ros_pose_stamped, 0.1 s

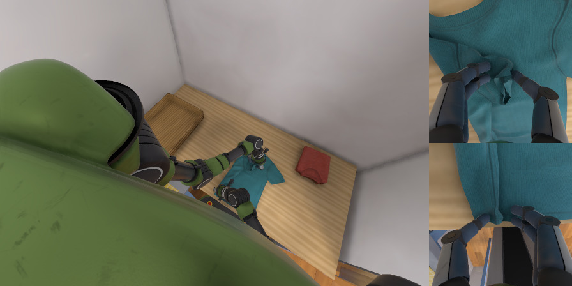R 207 57 24, 0 0 -100, 4 -100 0, 35, tips 0 -27 145, 12 25 146, -12 26 146. L 491 -13 27, 10 0 -99, -34 -94 -4, 35, tips 0 27 146, 12 -25 147, -12 -25 147. Base. Camera 85 34 935, 38 25 -89, 55 -84 0
right_pose: {position: {x: 0.2065, y: 0.0570, z: 0.0243}, orientation: {x: -1.000, y: -0.018, z: 0.001, w: 0.001}}
right_gripper: {position: 0.0354}
right_thumb: {thumb_x: 0.0000, thumb_y: -0.0271, thumb_z: 0.1450}
right_index: {index_x: 0.0115, index_y: 0.0253, index_z: 0.1463}
right_middle: {middle_x: -0.0115, middle_y: 0.0255, middle_z: 0.1464}
left_pose: {position: {x: 0.4909, y: -0.0125, z: 0.0270}, orientation: {x: -0.983, y: 0.175, z: -0.051, w: 0.009}}
left_gripper: {position: 0.0346}
left_thumb: {thumb_x: 0.0000, thumb_y: 0.0266, thumb_z: 0.1457}
left_index: {index_x: 0.0115, index_y: -0.0253, index_z: 0.1467}
left_middle: {middle_x: -0.0115, middle_y: -0.0247, middle_z: 0.1466}
base: {forward: 0.0000, left: 0.0000, turn_left: 0.000}

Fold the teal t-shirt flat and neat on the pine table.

right_pose: {position: {x: 0.2074, y: 0.0532, z: 0.0240}, orientation: {x: -1.000, y: -0.018, z: 0.001, w: 0.001}}
right_gripper: {position: 0.0310}
right_thumb: {thumb_x: 0.0000, thumb_y: -0.0241, thumb_z: 0.1440}
right_index: {index_x: 0.0115, index_y: 0.0223, index_z: 0.1453}
right_middle: {middle_x: -0.0115, middle_y: 0.0225, middle_z: 0.1454}
left_pose: {position: {x: 0.4894, y: -0.0166, z: 0.0274}, orientation: {x: -0.983, y: 0.175, z: -0.051, w: 0.009}}
left_gripper: {position: 0.0348}
left_thumb: {thumb_x: 0.0000, thumb_y: 0.0263, thumb_z: 0.1460}
left_index: {index_x: 0.0115, index_y: -0.0256, index_z: 0.1470}
left_middle: {middle_x: -0.0115, middle_y: -0.0246, middle_z: 0.1463}
base: {forward: -0.0001, left: -0.0001, turn_left: 0.000}
